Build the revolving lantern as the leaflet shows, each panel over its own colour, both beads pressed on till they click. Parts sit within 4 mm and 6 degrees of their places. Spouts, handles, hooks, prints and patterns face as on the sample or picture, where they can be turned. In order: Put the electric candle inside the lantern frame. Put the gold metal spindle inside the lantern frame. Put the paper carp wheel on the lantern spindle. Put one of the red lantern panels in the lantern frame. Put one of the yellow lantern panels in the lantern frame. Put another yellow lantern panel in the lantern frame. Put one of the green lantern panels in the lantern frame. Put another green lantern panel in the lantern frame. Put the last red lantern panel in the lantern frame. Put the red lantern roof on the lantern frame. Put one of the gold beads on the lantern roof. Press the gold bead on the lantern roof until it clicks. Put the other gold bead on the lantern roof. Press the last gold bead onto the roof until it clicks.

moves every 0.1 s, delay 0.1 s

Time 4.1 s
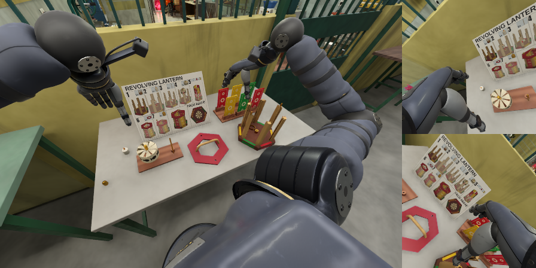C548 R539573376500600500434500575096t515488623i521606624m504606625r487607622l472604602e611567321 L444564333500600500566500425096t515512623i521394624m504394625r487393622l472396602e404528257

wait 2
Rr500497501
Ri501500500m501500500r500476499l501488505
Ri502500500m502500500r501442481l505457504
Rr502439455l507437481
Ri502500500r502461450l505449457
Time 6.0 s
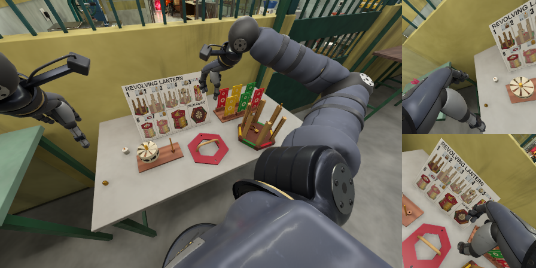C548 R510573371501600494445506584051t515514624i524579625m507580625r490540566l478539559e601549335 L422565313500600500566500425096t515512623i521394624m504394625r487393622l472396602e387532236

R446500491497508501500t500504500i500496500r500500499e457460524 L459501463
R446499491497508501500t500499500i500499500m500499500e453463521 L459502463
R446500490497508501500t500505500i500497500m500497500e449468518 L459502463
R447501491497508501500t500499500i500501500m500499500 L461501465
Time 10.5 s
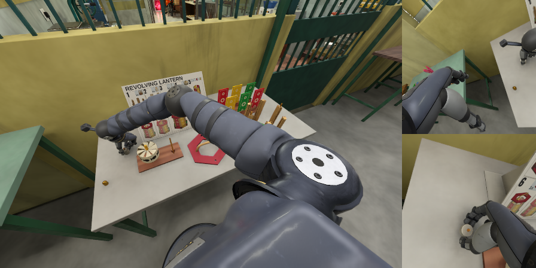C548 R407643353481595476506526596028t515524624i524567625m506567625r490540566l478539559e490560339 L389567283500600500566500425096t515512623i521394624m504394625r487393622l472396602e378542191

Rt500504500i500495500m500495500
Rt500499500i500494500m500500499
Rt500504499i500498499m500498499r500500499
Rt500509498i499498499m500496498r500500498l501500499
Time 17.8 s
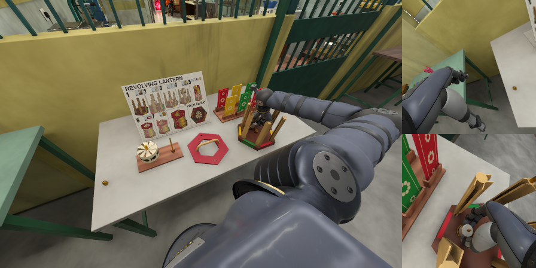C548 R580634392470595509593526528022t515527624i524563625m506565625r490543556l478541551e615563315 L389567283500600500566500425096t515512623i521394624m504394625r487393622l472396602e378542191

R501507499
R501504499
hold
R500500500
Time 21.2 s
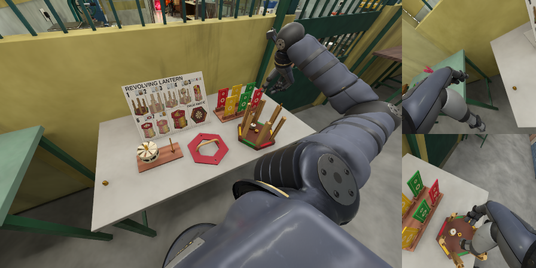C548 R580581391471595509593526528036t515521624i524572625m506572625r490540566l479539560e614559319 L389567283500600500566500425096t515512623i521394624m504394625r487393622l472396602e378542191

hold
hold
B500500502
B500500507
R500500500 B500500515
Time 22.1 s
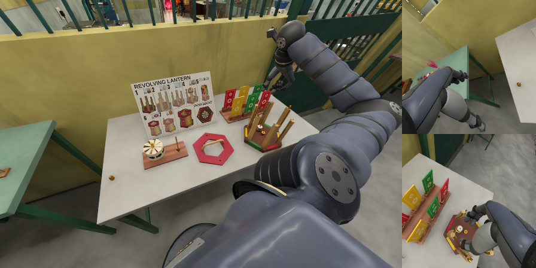C548 R580580391471595509593526528036t515521624i524572625m506572625r490540566l479539560e613559319 L389567283500600500566500425096t515512623i521394624m504394625r487393622l472396602e378542191

R499499500 B500500553
R499499500 B500500558
L500500499 B500500564
R499500500 B500500569
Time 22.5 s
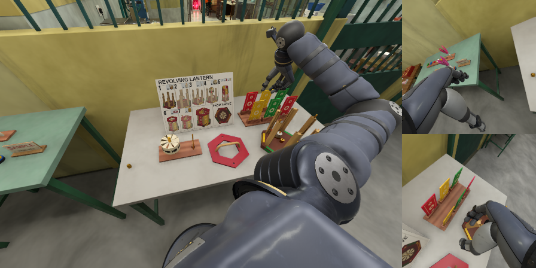C548 R580580392471595509593526528036t515521624i524572625m506572625r490540566l479539560e613559319 L389567282500600500566500425096t515512623i521394624m504394625r487393622l472396602e378542191

B500500574
L499500499 B500500577
B500500580
B500500582
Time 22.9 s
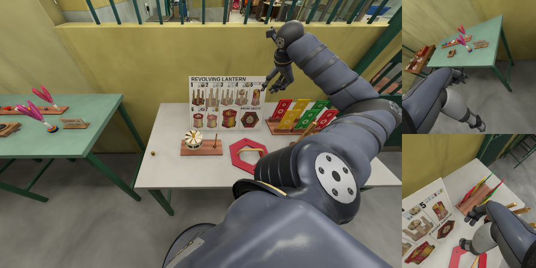C548 R580580392471595509593526528036t515521624i524572625m506572625r490540566l479539560e613558319 L389567282500600500566500425096t515512623i521394624m504394625r487393622l472396602e378542191

B500500583
B500500584
B500500584
B500500583
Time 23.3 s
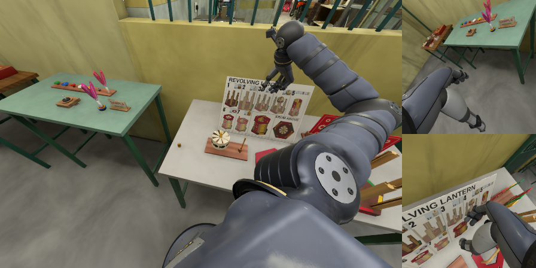C548 R580580392471595509593526527036t515521624i524572625m506572625r490540566l479539560e613558319 L388567282500600500566500425096t515512623i521394624m504394625r487393622l472396602e378542191

B500500580
B500500577
B500500574
B500500571
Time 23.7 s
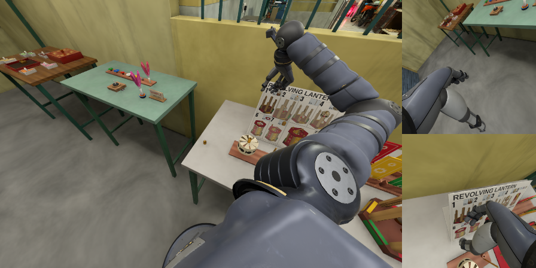C548 R580580392471595509593526527036t515521624i524572625m506572625r490540566l479539560e613558319 L388567282500600500566500425096t515512623i521394624m504394625r487393622l472396602e378542191

B500500566
B500500560
B500500553
B500500547
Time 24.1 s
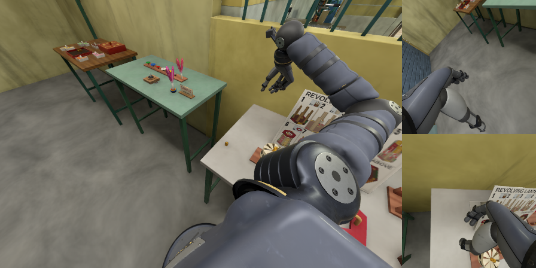C548 R580580392471595509593526527036t515521624i524572625m506572625r490540566l479539560e613558319 L388567282500600500566500425096t515512623i521394624m504394625r487393622l472396602e378542191

R501500499 B500500540
L501500501 B500500533
R501500500 B500500525
R501500500 B500500517
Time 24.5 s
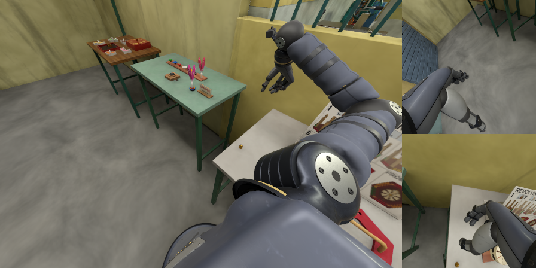C548 R580580391471595509593526527036t515521624i524572625m506572625r490540566l479539560e614559319 L389567282500600500566500425096t515512623i521394624m504394625r487393622l472396602e378542191

R502500500 L501499501 B500500509
B497500502
B490500500
B479500499
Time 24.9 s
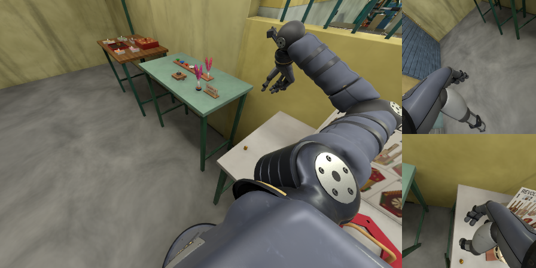C548 R580580391471595509593526527036t515521624i524572625m506572625r490540566l479539560e614559319 L389567283500600500566500425096t515512623i521394624m504394625r487393622l472396602e378542191

B468500500
B457500500
B449500500
B442500500
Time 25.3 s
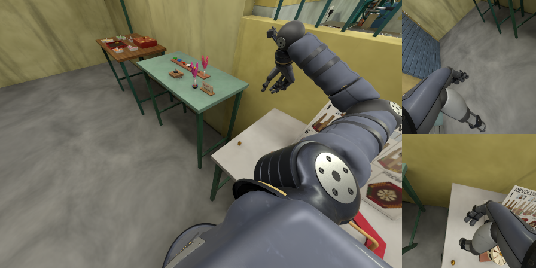C548 R581580391471595509593526527036t515521624i524572625m506572625r490540566l479539560e614559319 L389567283500600500566500425096t515512623i521394624m504394625r487393622l472396602e378542191

B438500500
B434500500
B433500500
B434500501
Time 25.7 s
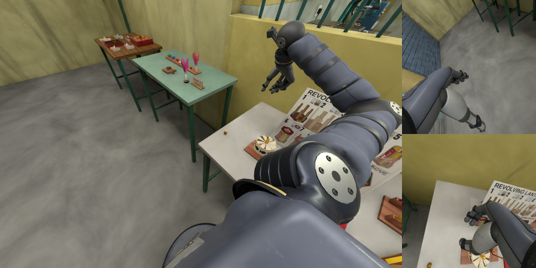C548 R580580391471595509593526527036t515521624i524572625m506572625r490540566l479539560e614559319 L389567283500600500566500425096t515512623i521394624m504394625r487393622l472396602e378542191

B437500501
L499501501 B442500500
B449500500
B457500500
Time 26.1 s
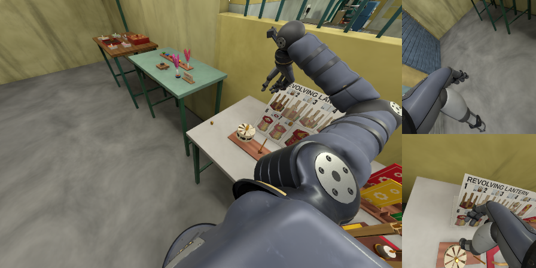C548 R580580392471595509593526528036t515521624i524572625m506572625r490540566l479539560e613559319 L389566283500600500566500425096t515512623i521394624m504394625r487393622l472396602e377542192

B466500500
B477500500
B488500500
B497500498
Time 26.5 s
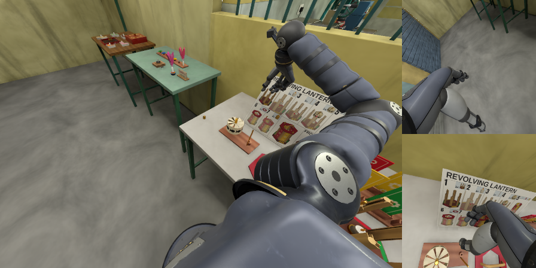C548 R580580392470595509592526528036t515521624i524572625m506572625r490540566l479539560e613559320 L389566283500600500566500425096t515512623i521394624m504394625r487393622l472396602e377542192

B501500494
B501500487
B500500479
R503500498 B500500472
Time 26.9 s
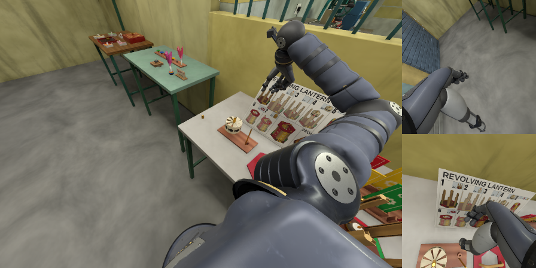C548 R580580391471595509593526528036t515521624i524572625m506572625r490540566l479539560e614559319 L389567283500600500566500425096t515512623i521394624m504394625r487393622l472396602e378542191

B500500466
L500500501 B500500461
B500500455
B500500449
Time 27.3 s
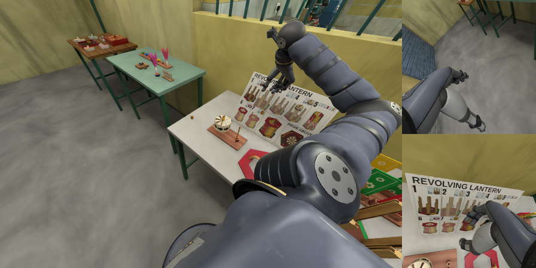C548 R581580391471595509593526527036t515521624i524572625m506572625r490540566l479539560e614559319 L389567283500600500566500425096t515512623i521394624m504394625r487393622l472396602e378542191

L501499500 B500500444
R502500499 B500500439
L501500501 B500500435
B500500430
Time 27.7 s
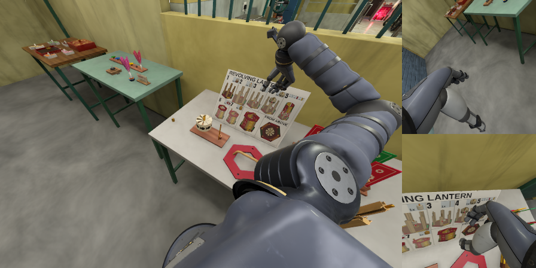C548 R581580391471595509593526528036t515521624i524572625m506572625r490540566l479539560e614559319 L389566283500600500566500425096t515512623i521394624m504394625r487393622l472396602e378542191

B500500427
B500500423
B500500421
B500500418
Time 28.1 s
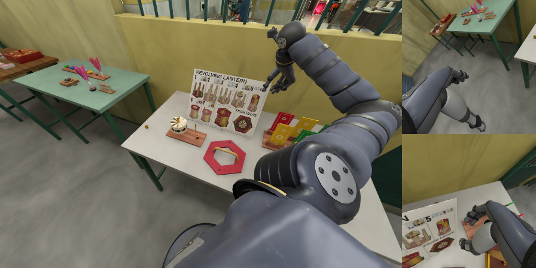C548 R581580391471595509593526528036t515521624i524572625m506572625r490540566l479539560e614559318 L389567283500600500566500425096t515512623i521394624m504394625r487393622l472396602e378542192

B500500416
B500500415
B500500415
B500500414
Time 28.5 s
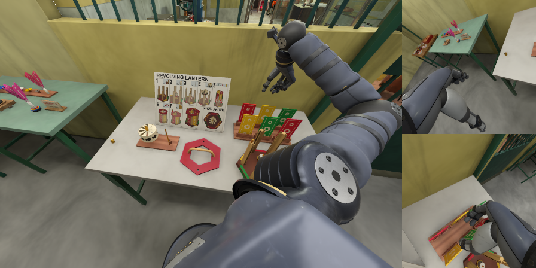C548 R581580391471595509593526528036t515521624i524572625m506572625r490540566l479539560e614559318 L389567283500600500566500425096t515512623i521394624m504394625r487393622l472396602e378542192

R501499499 L500500500 B500500414
B500500415
B500500417
B500500419
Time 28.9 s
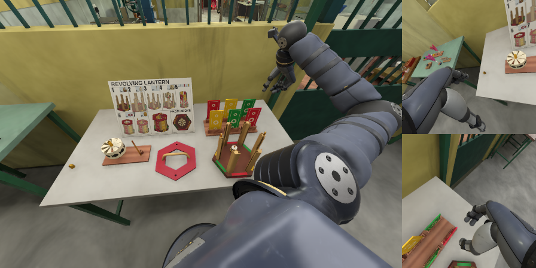C548 R581580391471595509593526527036t515521624i524572625m506572625r490540566l479539560e614559318 L389567283500600500566500425096t515512623i521394624m504394625r487393622l472396602e378542192

R499500500 B500500422
B500500425
B500500428
B500500431
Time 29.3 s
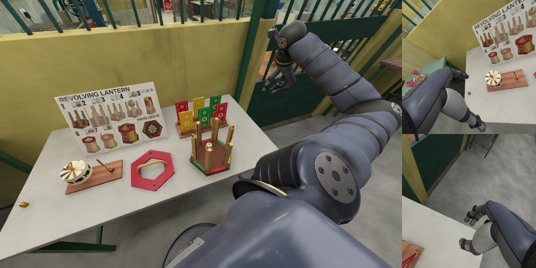C548 R581580391471595509593526528036t515521624i524572625m506572625r490540566l479539560e614559318 L389567283500600500566500425096t515512623i521394624m504394625r487393622l472396602e378542192

B500500436
B500500441
L499500499 B500500446
R499500500 B500500452
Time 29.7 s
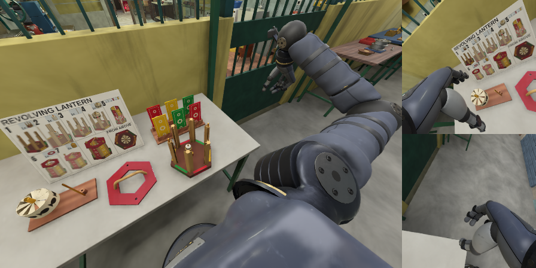C548 R581580391471595509593526528036t515521624i524572625m506572625r490540566l479539560e614559318 L389567283500600500566500425096t515512623i521394624m504394625r487393622l472396602e378542192

L500500499 B500500458
L500500499 B500500463
R499499500 B500500469
B500500476
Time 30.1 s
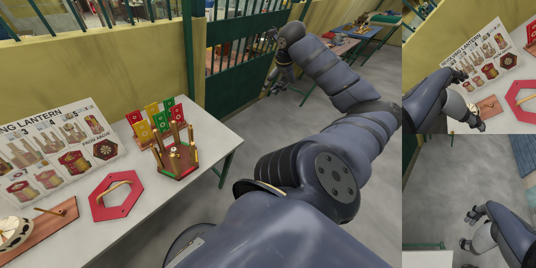C548 R581581391471595509593526528036t515521624i524572625m506572625r490540566l479539560e614559319 L389567283500600500566500425096t515512623i521394624m504394625r487393622l472396602e378542192

B500500483
R498500500 L499500498 B500500489
hold
hold
